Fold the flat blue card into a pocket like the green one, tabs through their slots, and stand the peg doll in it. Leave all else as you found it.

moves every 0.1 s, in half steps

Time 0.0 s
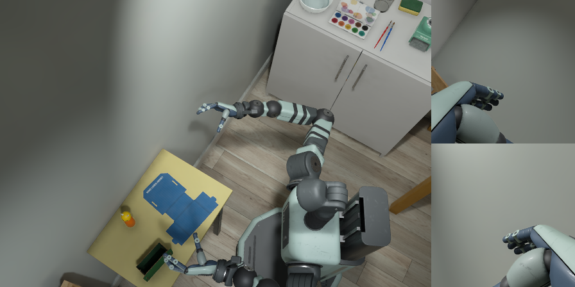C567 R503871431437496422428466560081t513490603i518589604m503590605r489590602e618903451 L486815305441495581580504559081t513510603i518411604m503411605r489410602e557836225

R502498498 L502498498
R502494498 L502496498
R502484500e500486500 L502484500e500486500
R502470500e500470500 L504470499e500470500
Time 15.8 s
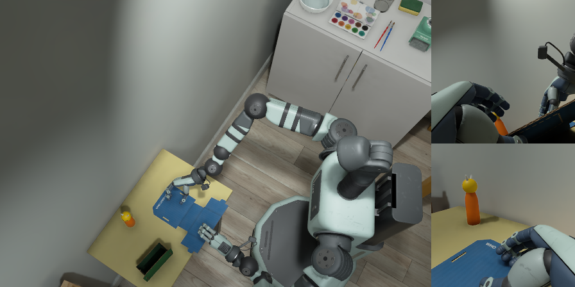C567 R471916367471564429405491530035t513516605i517563605m504563606r489563602e545842432 L504907338440545566553584490039t513486604i518434605m504434605r490434602e555876250

R504500501 L541542450492504500500
R504492501r498504501 L540530436494506501500t500498500i500501500m500502500r500502500
R506476499 L522524430492512500500t500497500m500501500e538470457
R511462496r500501500 L501522430490518500500t501489499i500506500m500503500r500502500
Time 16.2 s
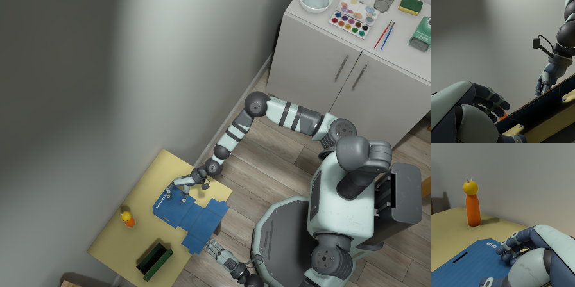C567 R472912367472564429405492530035t513516605i517563605m504563606r487567603e545840433 L510915324445549567552583482036t513485604i518435605m504436605r490435602e562872243

R521458491501500504500r502498499e507476513 L480518435488524501500t500499500i500500501m499500500
R534468487502500508500r502497499 L469520439484528499500i500501500m500501500
R555486478503498514500 L469516451485524499500i500499500
R573504470506496517500 L476512466489518498500
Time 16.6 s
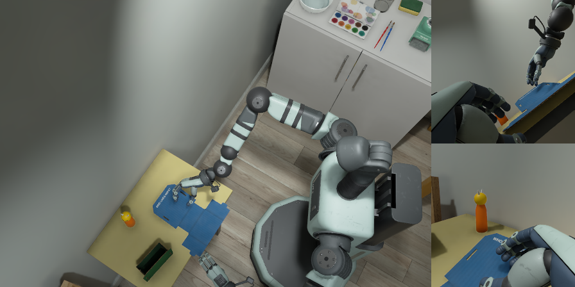C567 R480908363468563430406484529035t513516605i517563605m504563606r489564602e546836435 L504919312457556571547581465034t513484604i518437605m504437605r490436602e564864238

R585518466507494521500 L486506484
R587528465507494523500 L490500502498502500500
R572534472506494517500 L486498519
R552536483503496512500 L474498530
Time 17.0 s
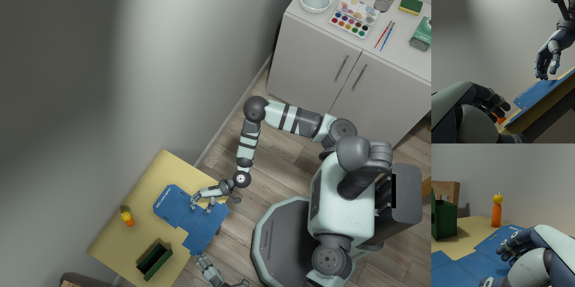C567 R496914356462562432408470524035t513516605i517563605m504563606r489564602e544842429 L501920313459557571547580462035t513484604i518437605m504437605r490436602e563864239

R527530492502498508500 L465496538
R510524498501498504500 L464492542
R504514499 L473480536
R504512499t498499500 L483468526
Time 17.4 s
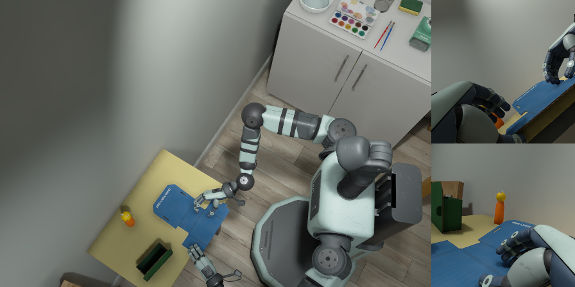C567 R498917355461561431408468523033t516518605i517563605m504563606r490565602e542847425 L494917321459557571547580462035t513485604i518437605m504437605r490436602e557865243

Rt496498500 L493458524498500500500
Rt495497500 L498458529498500498500
Rt494496500r499498500 L497466542495500497500
Rt494495500 L495476552491500496500t501499500i500502500m500501500r500502500e489488504
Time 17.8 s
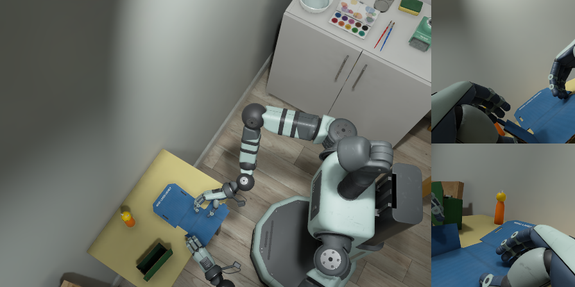C567 R498918355461561432408467523032t516519604i517563605m504563606r490565602e542847425 L493909328460560569548578460037t512487605i518437605m504437605r490436602e556860242

Rt493494500r499497501 L498490556489500494500m500502500r500505500
L499504553488500492500t501490499i500504500
Rt492494500r499497501 L498514547488500492500t503480496i500510498m500505499
Rt492493500r499497500 L498520539489500494500t504471491i500516496m500508498
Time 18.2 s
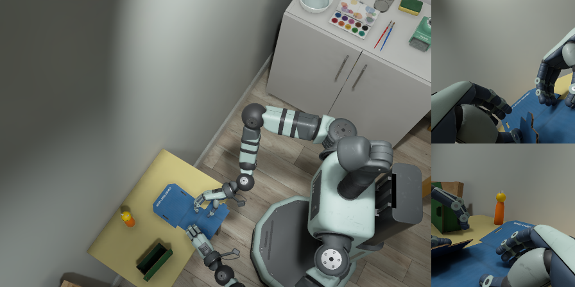C567 R498917355460561431409467524033t515518604i517563605m504563606r490564603e542847425 L492911338463568564551572453017t513473602i518445604m504441605r490441602e551859246

R502508502t491493500 L500520529493500495500t503476491i499515495m500509497
R505504503t491493500 L500518518495500497500t499513504i500493502m500499501
R509494506502498502500t491493500 L500514510t498521507
R517484511506498507500t491493500 L501508504
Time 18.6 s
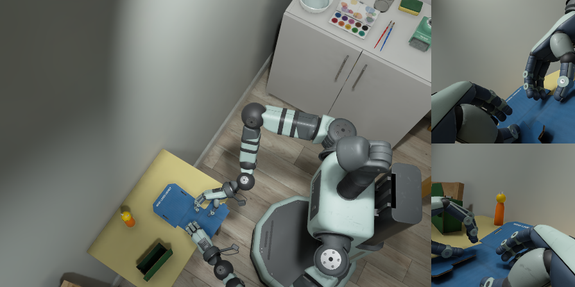C567 R499916356460561432409466523036t511515604i517563605m504563606r489562602e542847425 L492915341464570562553569451019t513474604i517443605m504443605r490441602e548861249

R534476515509496514500t492493500r501500500e499502496 Lt499512502
R551474518513496522500r501501500e502530500 L504502501t500510501
R561482516515498523500t503502500r500502500e513570524 Lt500511501
R561488516515498521500t507505500e551618577 Lt500511502
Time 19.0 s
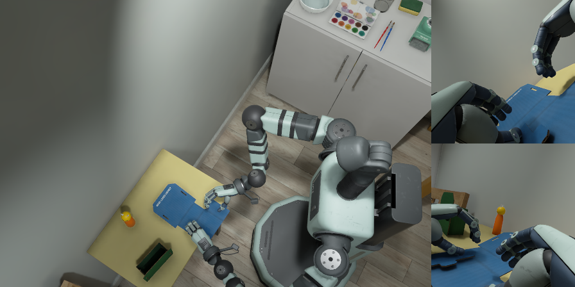C567 R509912359453562437414452516039t507511604i517563605m504563606r489563602e543853427 L492914341464570562553570451022t513477603i518441605m504442605r490441602e548861249

R561490520516498525500r500501500e586642604 Lt500512502
R564494523517500531500e605640588 L504504501498500498500
R563504519519500533500e606620555 Lt500512501
R548524506521498530500e587592524 Lt500512501
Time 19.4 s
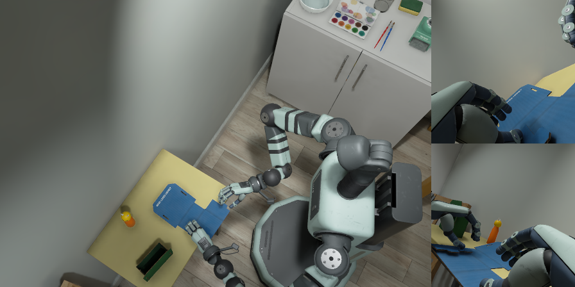C567 R522913363441560446426434508036t512515604i517563605m504563606r490564602e563881444 L492914342464570561553569451024t512478604i518441605m504442605r490441602e548860249

R527540494520496526500e560566504 Lt500512501
R497538486516496519500e533540491
R476524483511496514500e512520489 Lt501513501
R466502483508496509500e503506493
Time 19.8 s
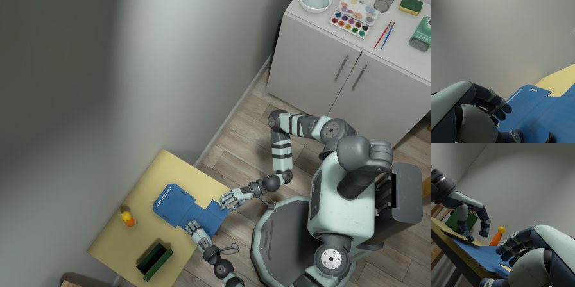C567 R520920360434557451435424498036t512515604i517563605m504563606r490564602e572891443 L492914342464570561553569451024t512478604i518441605m504442605r490441602e548860249

R466482485505498505500e496496501 Lt501513501
R473464489e489486504 Lt500514502
R478456490502498500500e480478504
R473458487503500497500t501501500
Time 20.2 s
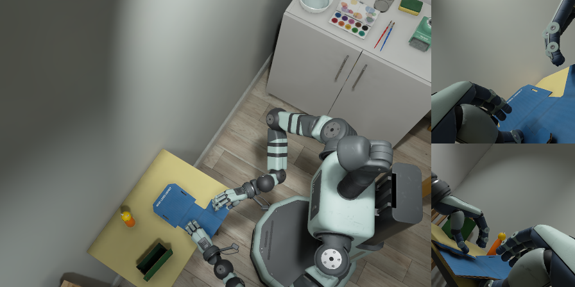C567 R514912358435558452436423495038t512513604i517563605m504563606r490564602e570889443 L492914342464570561553570451025t512479605i518441605m504442605r490441602e548860249

R464468483505500495500t500501500i500498500m500498500r500498500
R455480479506500491500t500507499i500497499m500497499r500494500 Lt501514501
R453492479508500488500t501515498i500493499m500496499r500494500
R457504481508500490500t501510499i500496499r500498500 Lt500515500
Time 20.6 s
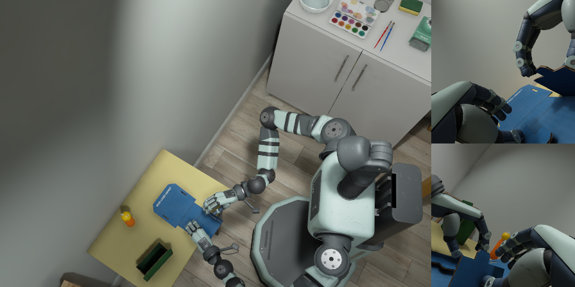C567 R504909353439565455431428491026t513521604i517558605m504560605r490558602e563883441 L492914342464570561553570451025t513479605i518441605m504442605r490441602e548860249

R462514484506500491500t501508499i500496500m500497500
R470520486506500491500t501506499i500496500m500496500
R478520490505500493500t500506499i500495500 Lt500515501
R489518494503500495500t499494502i500503501m500501501 Lt500515501
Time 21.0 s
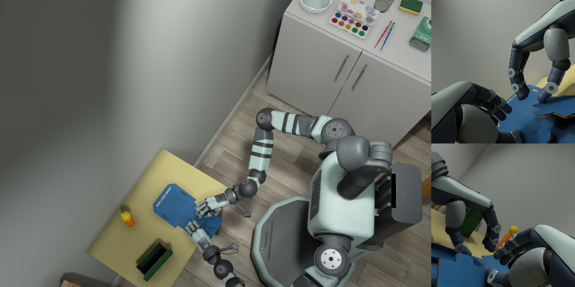C567 R498914351443570458426433489014t514528603i517554605m504556605r490559602e559880439 L492914342464570561553570451025t513479604i518441605m504442605r490441602e548860249

R495512495t499490502m500502500
R500506498t499489502
R502504500t499492501m500501500
Rt499492501 Lt500516501
Rt499491501
hold
Rt499490501
hold
hold
Rt499489502
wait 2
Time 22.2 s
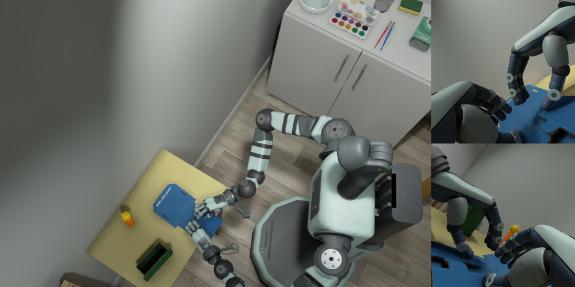C567 R497914350443570457426433489024t513522605i517559606m504558605r490559602e558880438 L492913342464570561553570451026t513480604i518441605m504442605r490441602e548860249

Rt500488501
hold
hold
hold
Rt499487501
hold
Rt499487500
hold
Rt499487500
Rt499487501
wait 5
Lt500515501
hold
Rt499488502
R504506501 L503508497
R507502503500500502500t499485501i500502500m500502500r500502500 L503504495500502500500
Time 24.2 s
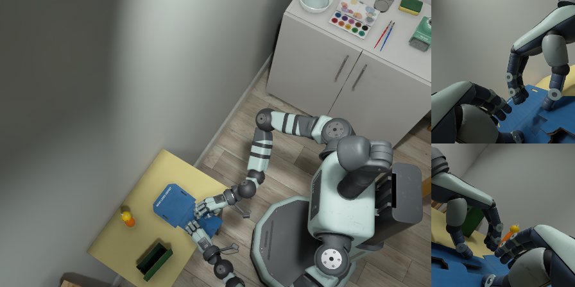C567 R497914350443570457426433489026t513520605i517559606m504558605r490559602e558880438 L492913342464570561553570451026t513480604i518441605m504442605r490441602e548860249

R510492508499502504500 L500496490504504501500t500514501
R514484516495504507500e512512508 L494488481507504505500t499513501
R518478525492504510500t500488499i500503500m500503500r500503500e517512515 L488482472511502506500
R523476530490502512500t500494499e521508520 L485480466514502507500t498505500
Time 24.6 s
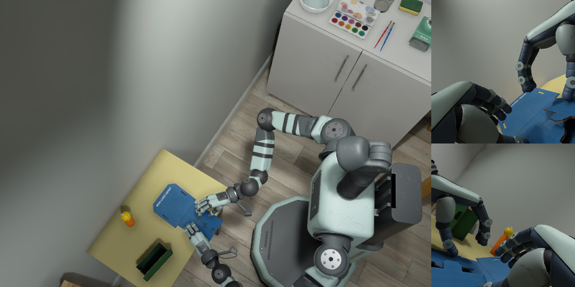C567 R499911353439566457429430493042t512506605i517561606m504561605r490562602e560882440 L490911338464566566550573454037t513491606i518441605m504442605r490441602e550860247

R526484535491500514500t500495499i500505500m500505500r500505500e524506526 L484488463512500508500t499499500
R530492536491498514500t500501500i500506500m500506500r500506500e526510527 L486498462511496504500t500505499i500501499m500499500r500498500
R538496533490496512500t501506500m500505500 L492504465507490496500t501491499i500506498m500502499
R543496521488492511500t501504500i500505500m500506500r500505500 L505506468503486487500t500504499i500498500m500498500
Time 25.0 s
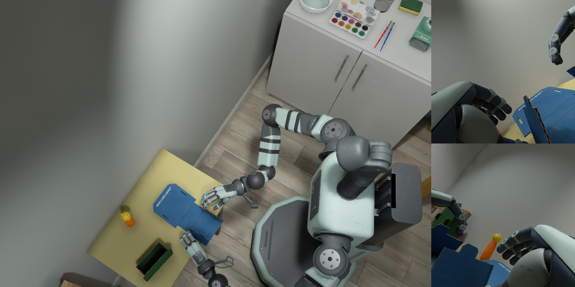C567 R505908360434557451437423497050t512505605i517567606m504567605r490568602e566883445 L487910330461560570550577461037t512492605i518443604m504442605r490440602e552862245

R550494504490490508500m500504500 L526506470500482482500t500500499
R554492486490488508500t500499500i500504500m500503500r500504500 L547510470500478482500t500499500
R553494468491488506500t500498500i500504500m500503500r500504500 L567514469501476484500t500493500
R539494455493488506500i500502500r500502500 L578518471503476485500t500493500
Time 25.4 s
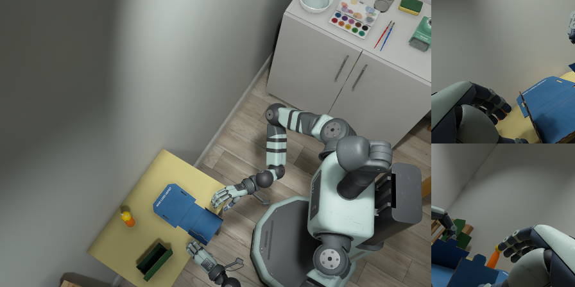C567 R516907358435549442441419498053t513506605i517572606m503572605r489573603e569886446 L495912323459565564565570470037t513489605i518440605m504440605r490439602e560860239

R517496445495488503500t500496500i500504500m500505500r500504500 L577518477503478487500t500493500
R495498446494490501500t500498500i500502500m500502500r500502500 L567516490504480489500t501491499i500504500m500502500
R482504453496494501500t500495500i500505500m500505500r500505500 L550516504503484493500t500499500i500499500m500499500
R476512464498496500500 L534514517501490496500t500499500i500499500m500499500
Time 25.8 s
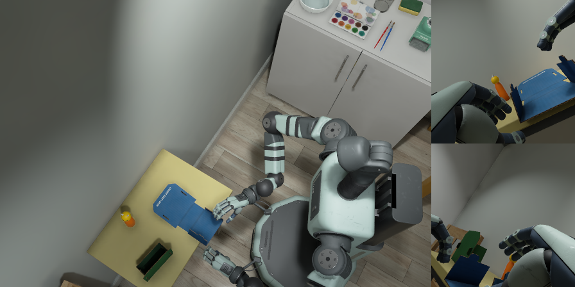C567 R516907346438546436443418496061t513503605i517576606m503576605r489577603e565889438 L509916320455567559574565483027t513481604i518442605m504441605r490439602e565862237

R476514483 L515510523502494498500
R475512499t500498500i500502500m500502500r500502500 L502504526502496500500
R474506512t500496500i500504500m500504500r500504500e499494506 L485500524e485516516
R473500518m500503500 L476500522
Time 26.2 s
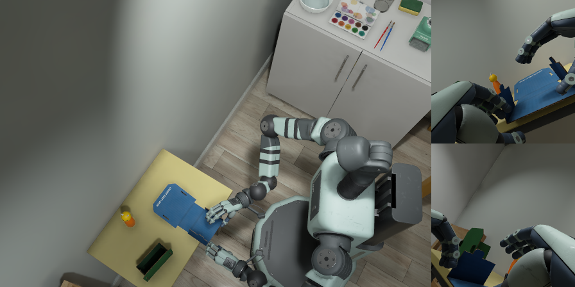C567 R510909344439546435443418496069t513499605i518580606m503580606r489581603e564889436 L509918325454567558575564486029t513482605i518440605m504439605r490439602e562867240

R474498520 L472500520
R472498520 L470498521
R470498521 L470498523
R474498520 L472498520
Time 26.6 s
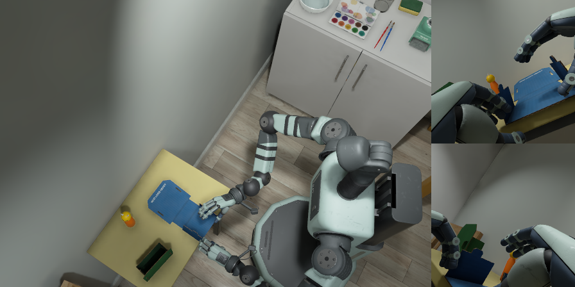C567 R504909348439546435443418496073t513497605i518582606m503582605r489583603e562885438 L503918329454567558575564486029t513482605i518440605m504439605r490439602e558868244

R477496517 L477498517
R487496515 L486496513502498500500
R502492510 L503492505506494501500
R517486513 L518488500512490499500
